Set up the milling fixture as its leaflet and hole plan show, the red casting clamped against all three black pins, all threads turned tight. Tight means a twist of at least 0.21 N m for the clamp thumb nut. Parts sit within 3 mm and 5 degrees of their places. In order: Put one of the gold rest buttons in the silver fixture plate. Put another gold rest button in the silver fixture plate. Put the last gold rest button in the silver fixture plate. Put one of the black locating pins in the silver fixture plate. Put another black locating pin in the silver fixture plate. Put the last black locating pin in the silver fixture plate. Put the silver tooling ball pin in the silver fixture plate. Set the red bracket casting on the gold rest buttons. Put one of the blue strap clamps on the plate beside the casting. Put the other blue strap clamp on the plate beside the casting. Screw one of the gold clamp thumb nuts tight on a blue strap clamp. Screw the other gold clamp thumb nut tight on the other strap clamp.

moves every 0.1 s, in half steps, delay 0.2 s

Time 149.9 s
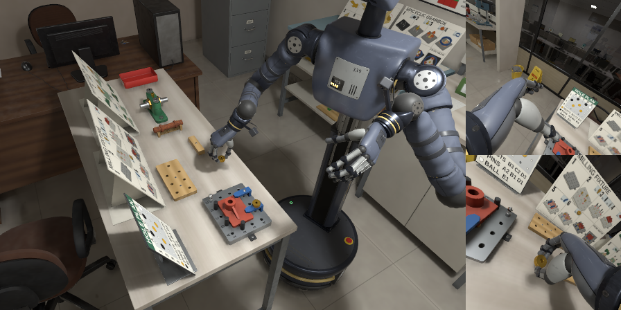C543 R500730493499600501410500456022t515527624i524565625m506564625r490542557l478542551e534703583 L569644406418556513516501599096t515512623i521394624m504394625r487393622l472396602e664677408

R549488414499448498500
R548494415497450499500
R546500423497454499500
R542506433499460498500
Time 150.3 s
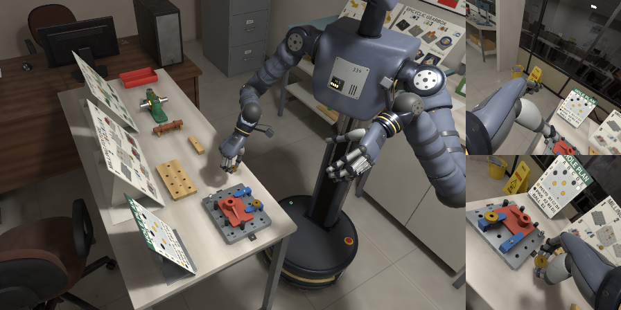C543 R511726474500600501434500425022t515527624i524565625m506564625r490543556l478542551e529703571 L569644406418556513516501599096t515512623i521394624m504394625r487393622l472396602e664677408

R532512446500468500500
R523518462498476501500
R514520477497486499500
R506516491
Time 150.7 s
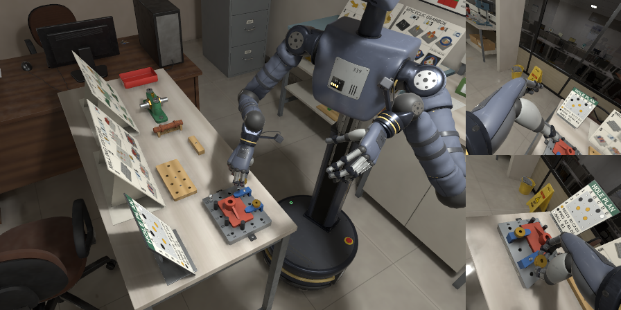C543 R520727461499600501458500409022t515527624i524565625m506564625r490543556l478542551e526704560 L569644406418556513516501599096t515512623i521394624m504394625r487393622l472396602e664677408

R502510499
hold
hold
hold
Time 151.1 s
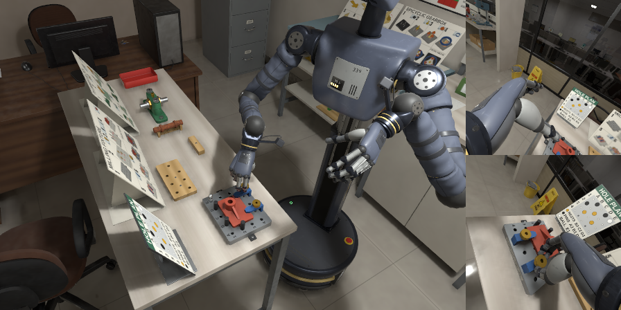C543 R521731459500600500461499408022t515527624i524565625m506564625r490543556l478542551e527704559 L569644406418556513516501599096t515512623i521394624m504394625r487393622l472396602e664677408

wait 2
R498502501499500498500
R498504501
R500506500
R500506500
R503504501
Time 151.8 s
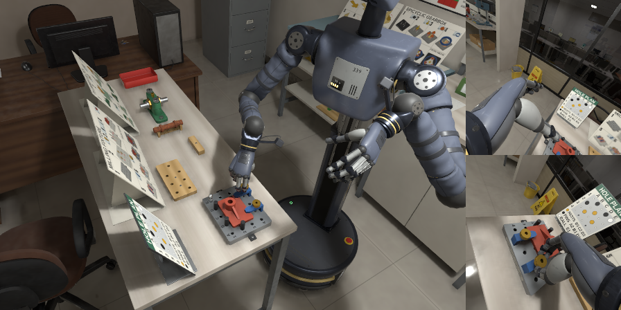C543 R521731459501600499461499408022t515527624i524565625m506564625r490543556l478542551e527704559 L569644406418556513516501599096t515512623i521394624m504394625r487393622l472396602e664677408

R501504502499504498500
R500502500499528498500
R500500500502556499500
R502500499503576501500e558532453
